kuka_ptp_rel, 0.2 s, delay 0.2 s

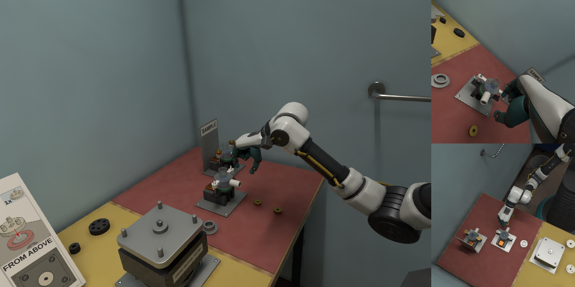R joints 27 26 109 20 -82 6, 569 -361 134, 19 -8 -98, 98 0 19, 21, tips 15 22 124, 15 72 126, 7 43 74, -10 40 65, -21 39 59. Torso joints 285. Base. Camera 232 261 526, 53 -75 -40, -83 -55 -7

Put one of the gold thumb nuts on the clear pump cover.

PTP_REL {A1 -11.12, A2 4.04, A3 1.50, A4 -5.29, A5 13.00, A6 6.82}
GRIP(21.1)
